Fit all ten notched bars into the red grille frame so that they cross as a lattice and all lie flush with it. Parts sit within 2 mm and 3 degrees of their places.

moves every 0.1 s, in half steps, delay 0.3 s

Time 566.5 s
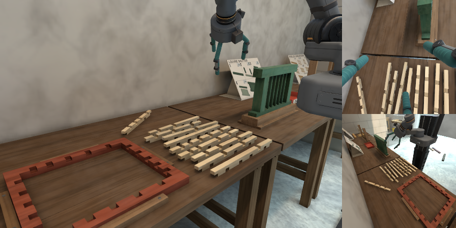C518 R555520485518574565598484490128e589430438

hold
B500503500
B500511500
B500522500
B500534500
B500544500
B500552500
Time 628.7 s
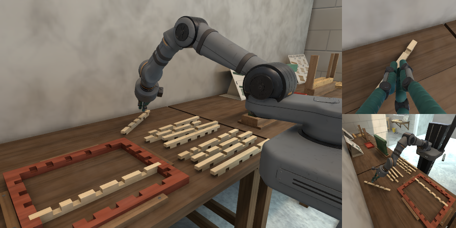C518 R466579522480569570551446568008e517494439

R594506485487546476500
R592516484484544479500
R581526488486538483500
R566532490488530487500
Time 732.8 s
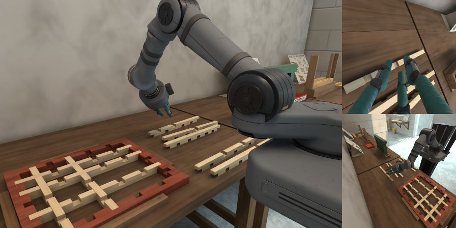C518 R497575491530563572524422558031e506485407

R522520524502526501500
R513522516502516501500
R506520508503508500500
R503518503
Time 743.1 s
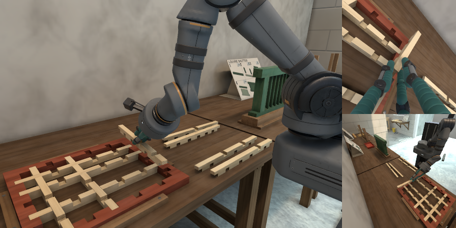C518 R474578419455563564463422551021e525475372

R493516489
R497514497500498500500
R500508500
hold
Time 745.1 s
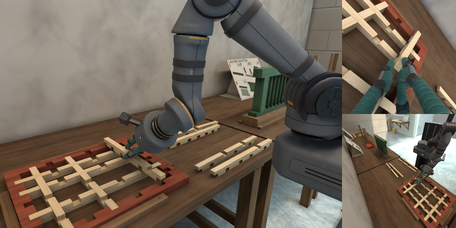C518 R470584411448563557458422547021e521480368

R500512500
R500510500
R498508499
R498506499
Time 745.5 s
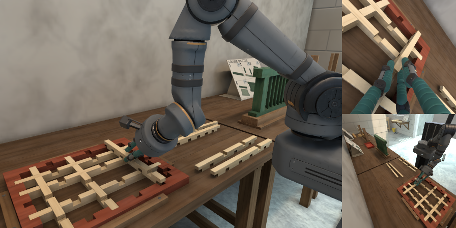C518 R470587411448563557458422547021e519482368

hold
R502506501
R502508501
R500512500
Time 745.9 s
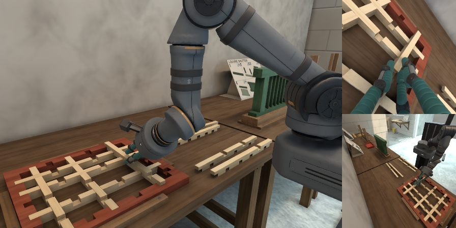C518 R470588411447563557458422547021e518484368

R500510500
R498510499
R498508499
hold
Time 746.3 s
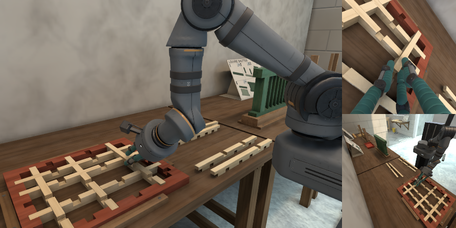C518 R470590411448563557458422547021e517485368

R500504500
hold
hold
hold
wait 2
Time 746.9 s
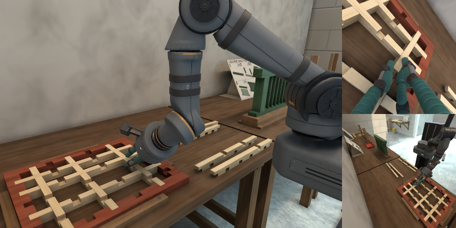C518 R470591411448563557458422547021e516486368

hold
hold
R500500500
hold
hold
hold
R500500500500500500510
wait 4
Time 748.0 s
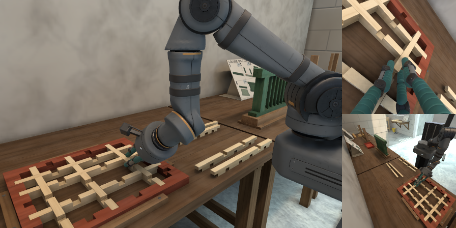C518 R470591411448563557458422547022e517486368

hold
R500492500
R500480500
R500464500
R503454500
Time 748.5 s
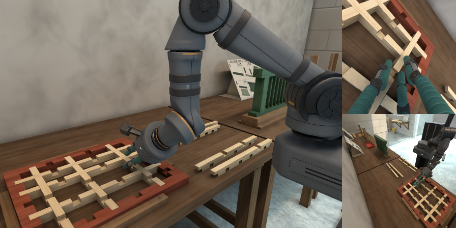C518 R470591411448563557458422547031e517486368

R509456502500504500500
R516464506500510500500
R532472512498518499500
R551478517500526497500
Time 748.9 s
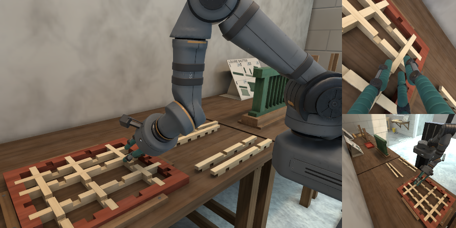C518 R470584411447563557458422547031e521480368

R571482524501538498500
R588488530500548500500
R602494534500556500500
R611498536500560497500
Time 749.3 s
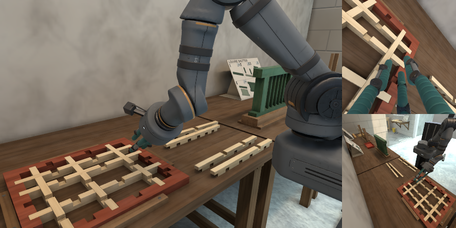C518 R477578413455564563464423553031e527474366

R615498538500560497500
R615500537498562499500
R615500537498562499500
R615500537500562497500
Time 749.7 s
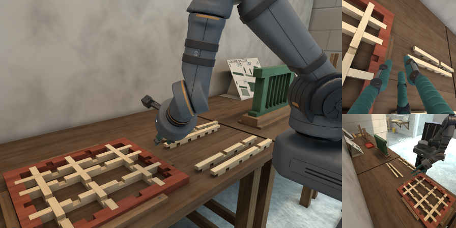C518 R498576420482565574486424563031e530472364

R615502538500562497500
R614504536498562499500
R608508534500558500500
R598514530500552500500
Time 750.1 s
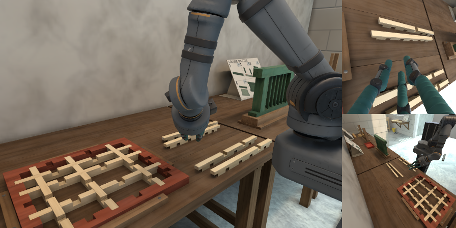C518 R522576427515566574514425565031e530471370

R579518525498542499500
R560520519498532499500
R539522512500522500500
R523522507500514500500
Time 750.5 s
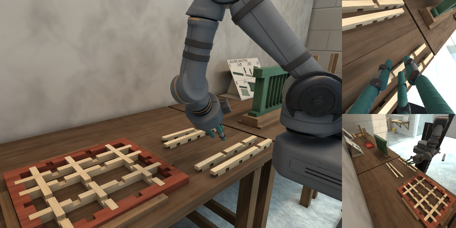C518 R545578434543567561539426554031e530472383

R510520503
R504516501
hold
hold
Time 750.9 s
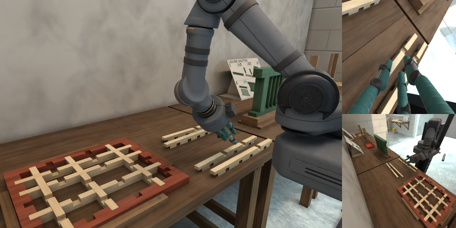C518 R554582437554567551549426546031e528475393

hold
R498514499
R497528497
R497532497
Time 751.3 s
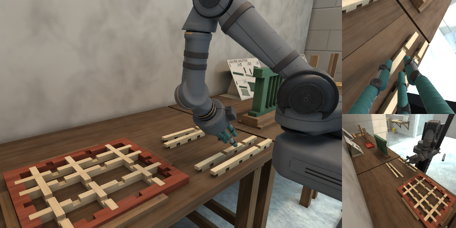C518 R555584438554567551549426546031e527477394

R498528499
R500518500502500501500
R500510500
hold
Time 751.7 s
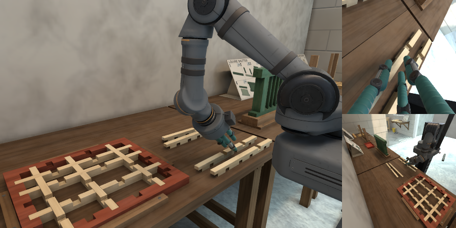C518 R554589437554567551548426546031e524481395

hold
R500500500500500500489
hold
hold
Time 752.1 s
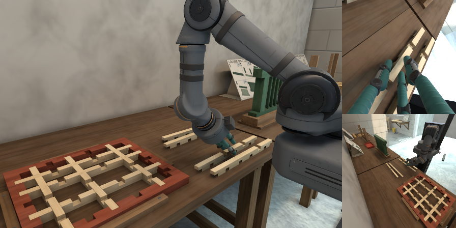C518 R554592437554567551549426546031e522484396

hold
hold
hold
R500490500500500500487
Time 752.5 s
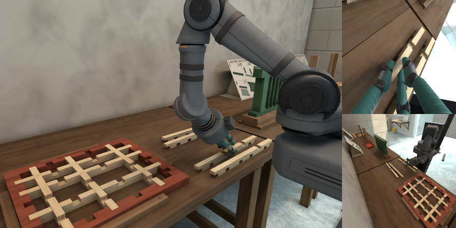C518 R554592437554567551549425546022e522484396

R500476500
R500462500
R500454500
R493456502498496499500
R480464504498490499500
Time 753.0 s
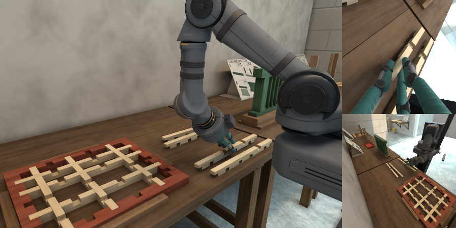C518 R554589437554567551549426546022e524482395

R462472507501482498500
R444478513503472500500
R420482516500460500500
R404488518500450500500
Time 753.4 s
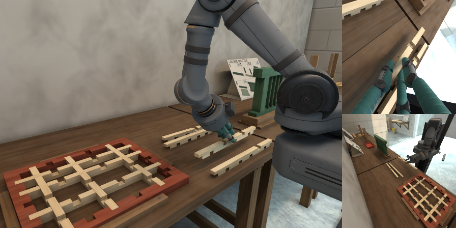C518 R552580438552568553547426548021e529474391

R389494519502442501500
R382498518502436501500
R381498514499432502500
R380500508499430502500
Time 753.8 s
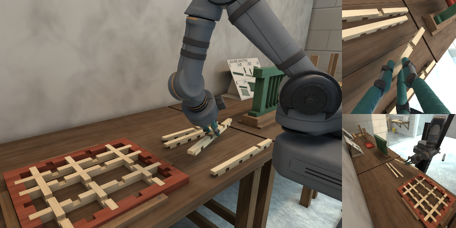C518 R537576441536567565532426559021e530471385

R384500501499428502500e514496502
R389500492499428502500
R396500480497426503500e524496515
R406502472497426503500e531496519
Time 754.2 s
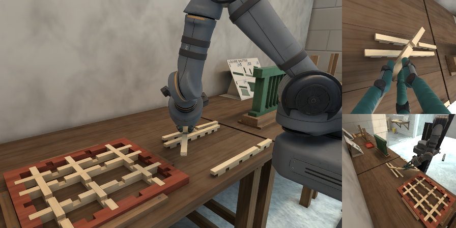C518 R511576444501567575500425567021e529471383

R414502459497424503500e533502523
R425500447499424502500e530500526
R435500434497424500500e527498530
R444502426497424500500e523498535
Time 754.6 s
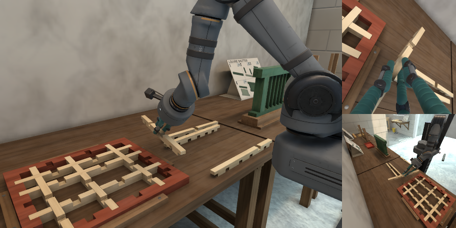C518 R489576441463567565467425558021e534471385

R456502416496424502500
R465502405496424502500e505500544
R473500396497426500500e496500536
R481500392497428500500e487500534
